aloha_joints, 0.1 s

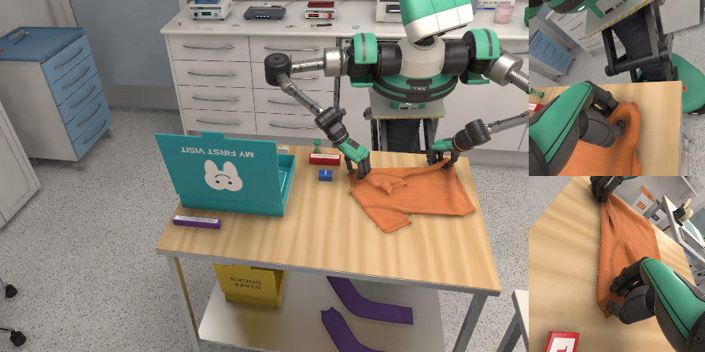R joints 89 88 -85 123 108 -52 -41, 428 -241 819, 1 0 -100, 38 92 1, 14, tips 15 32 124, 21 62 125, 4 62 126, -12 62 122, -28 64 110. L joints 92 38 -85 103 117 -88 -86, 389 56 814, -1 1 -100, 87 50 0, 6, tips 16 -40 121, 21 -59 123, 4 -64 124, -13 -62 122, -27 -64 110. Torso joints 157. Base. Camera 1619 -419 1739, -78 -9 -62, -7 100 -6
[1.598, 0.662, -1.478, 1.801, 2.042, -1.531, -1.501, 0.07, 0.016, -0.040, 0.121, 0.021, -0.059, 0.123, 0.004, -0.064, 0.124, -0.013, -0.062, 0.122, -0.027, -0.064, 0.110, 1.561, 1.529, -1.475, 2.154, 1.879, -0.907, -0.712, 0.15, 0.015, 0.032, 0.124, 0.021, 0.062, 0.125, 0.004, 0.062, 0.126, -0.012, 0.062, 0.122, -0.028, 0.064, 0.110, 0.157, 0.000, 0.000, 0.000]

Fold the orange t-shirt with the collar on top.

[1.599, 0.662, -1.476, 1.794, 2.044, -1.536, -1.507, 0.03, 0.016, -0.042, 0.121, 0.021, -0.058, 0.124, 0.004, -0.062, 0.124, -0.013, -0.060, 0.122, -0.027, -0.062, 0.110, 1.561, 1.528, -1.476, 2.153, 1.879, -0.907, -0.712, 0.15, 0.014, 0.033, 0.124, 0.021, 0.062, 0.125, 0.004, 0.062, 0.126, -0.012, 0.062, 0.122, -0.028, 0.065, 0.110, 0.157, 0.000, 0.000, 0.000]
